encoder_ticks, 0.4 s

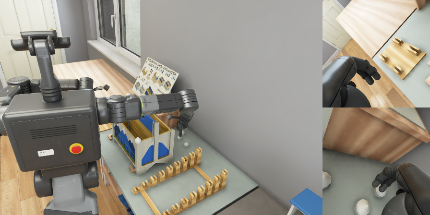R joints 79 85 -126 71 134 -10 -31, 353 -664 839, 0 0 -100, 97 -25 0, 60, tips 15 9 124, 24 84 125, 6 84 125, -10 40 66, -22 39 59. L joints 88 -1 -90 101 50 -98 98, 406 -120 1060, 3 1 -100, -100 0 -3, 60, tips 15 -9 124, 24 -84 125, 6 -84 125, -10 -40 66, -21 -39 59. Torso joints 381. Base. Camera -794 -158 1719, 83 -27 -49, -28 -96 4
2945,3020,616,2853,3569,1933,1692,60,15,9,124,24,84,125,6,84,125,-10,40,66,-22,39,59,3045,2036,1029,3196,2612,928,3167,60,15,-9,124,24,-84,125,6,-84,125,-10,-40,66,-21,-39,59,381,0,0,2048

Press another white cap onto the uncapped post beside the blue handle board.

2809,3007,738,2826,3656,1938,1610,60,15,9,124,24,84,125,6,84,125,-10,40,65,-21,39,59,3044,2037,1027,3196,2610,930,3168,60,15,-9,124,24,-84,125,6,-85,125,-10,-40,66,-21,-39,59,383,0,0,2048
